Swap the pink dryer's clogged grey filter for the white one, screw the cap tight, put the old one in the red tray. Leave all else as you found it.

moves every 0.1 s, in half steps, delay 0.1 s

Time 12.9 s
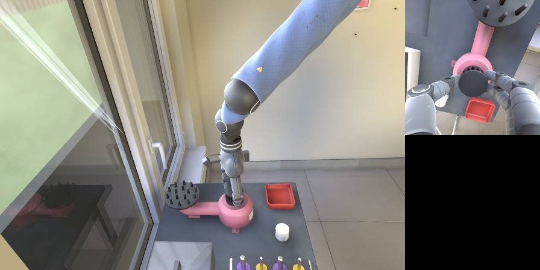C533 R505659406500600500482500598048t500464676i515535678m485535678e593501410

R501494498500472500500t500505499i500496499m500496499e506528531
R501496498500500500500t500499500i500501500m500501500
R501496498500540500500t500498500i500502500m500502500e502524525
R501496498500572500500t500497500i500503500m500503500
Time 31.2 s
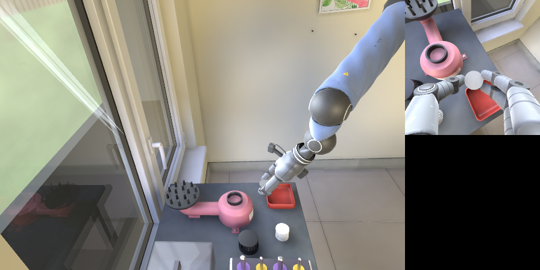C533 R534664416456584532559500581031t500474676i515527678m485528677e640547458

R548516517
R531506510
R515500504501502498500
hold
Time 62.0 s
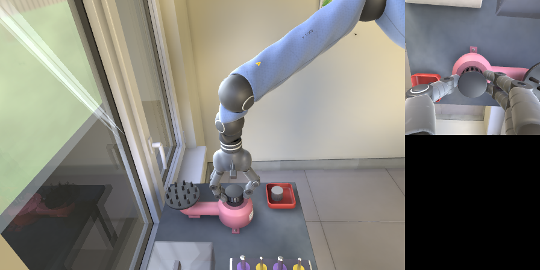C533 R505660405499600500401499511047t500462676i515532678m485534678e602532439

R503496500501500498500t500503500i500497500m500497500
Rt500499500i500501500m500501500
R504494501
R504484501t500499499i500501499m500501499
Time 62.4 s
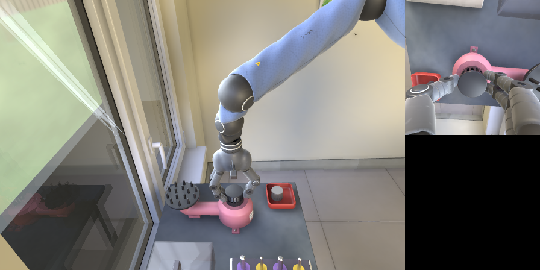C533 R505659406500600500400500510051t500461676i515534679m485535679e601532439

R504468498500500500500t500498500i500501500m500502500
R509444495503496505500t500489500i500512499m500511499
R517424488507492514500t500494501i500508500m500508500
R531420482514488524500t500488500i500515499m500512499e573484527
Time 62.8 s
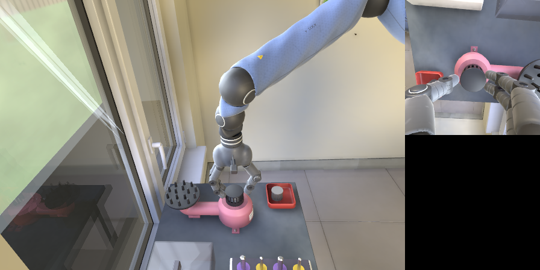C533 R505653406498600501400498510058t500458676i515538679m485539678e605529439

R542426478520482532500t500491501m500510500e586496535
R545434477523480535500t500494500i500508500m500507500
R539442478523482532500i500503500m500504500
R528458482518486523500
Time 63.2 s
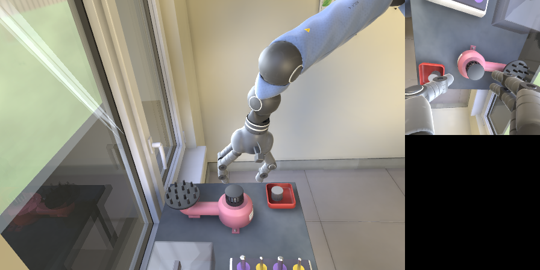C533 R513638402475596512403476496083t500446677i515552678m485552678e623526445

R519472487513492513500
R509486495506496505500
hold
hold
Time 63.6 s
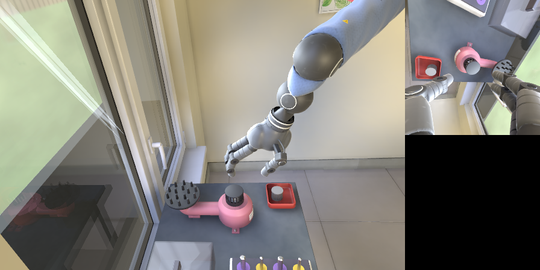C533 R516631400463591519407465486084t500446676i515553678m485553678e630525447

hold
hold
hold
hold
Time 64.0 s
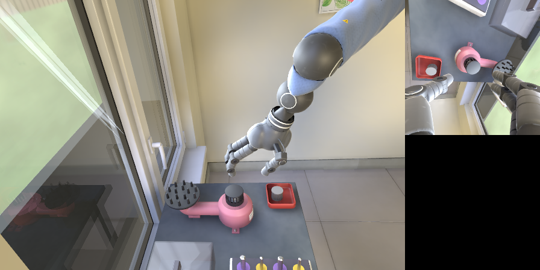C533 R517631400463591519407465486084t500446676i515553678m485553678e630525447

hold
hold
hold
hold
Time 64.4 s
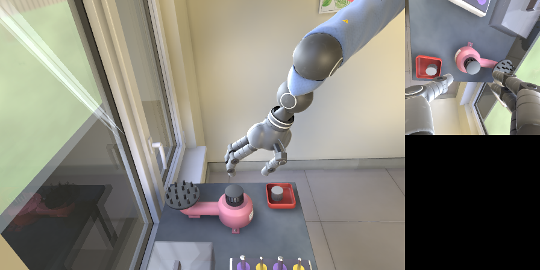C533 R517631400463591519407465486084t500446676i515553678m485553678e630525447

done
